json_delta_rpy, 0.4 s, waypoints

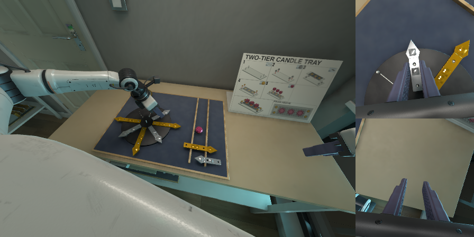R 437 -291 177, 32 -4 -95, 36 -92 16, 35. L 492 283 35, 32 -19 -93, -51 -86 0, 21. Base. Head 23 50. Camera 140 30 508, 59 25 -77, 39 -92 0

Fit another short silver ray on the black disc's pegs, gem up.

{"right": {"position": {"x": 0.2, "y": 0.1, "z": 0.0}}, "left": {"position": {"x": -0.1, "y": 0.1, "z": -0.3}, "rotation": {"roll": -0.1, "pitch": -0.1, "yaw": 0.0}, "grip": 0.28}}
